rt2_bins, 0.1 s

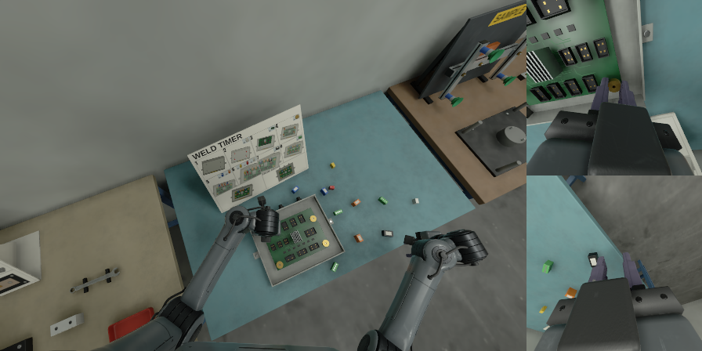R 261 -511 937, 0 0 -100, -100 0 0, 32. L 309 -5 893, 0 0 -100, -2 100 0, 22. Base. Camera 216 2 1714, 36 1 -93, 3 -100 0

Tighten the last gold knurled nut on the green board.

0 128 128 128 128 128 128 169 128 128 128 128 128 86 219 128 128 128
